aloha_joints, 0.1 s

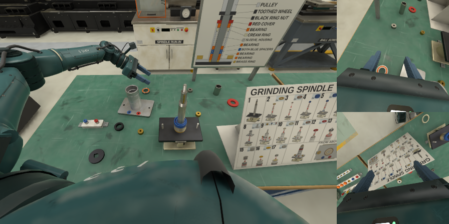R joints -14 135 32 100 -45 93 -150, 386 -306 391, 0 0 -100, 0 100 0, 110. L joints 84 47 -101 57 -34 59 -83, 612 265 113, 24 -72 -66, -95 -32 1, 65. Torso joints 430. Base. Head 15 50. Camera 104 20 503, 62 17 -77, 26 -97 0
[1.461, 0.822, -1.757, 0.994, -0.598, 1.033, -1.446, 0.59, -0.236, 2.352, 0.563, 1.747, -0.789, 1.619, -2.623, 1.00, 0.430, 0.000, 0.000, 0.000, 0.263, 0.873]

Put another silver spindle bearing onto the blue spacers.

[1.370, 0.802, -1.740, 0.901, -0.585, 0.967, -1.476, 0.59, -0.236, 2.351, 0.563, 1.747, -0.789, 1.619, -2.624, 1.00, 0.430, 0.000, 0.000, 0.000, 0.263, 0.873]
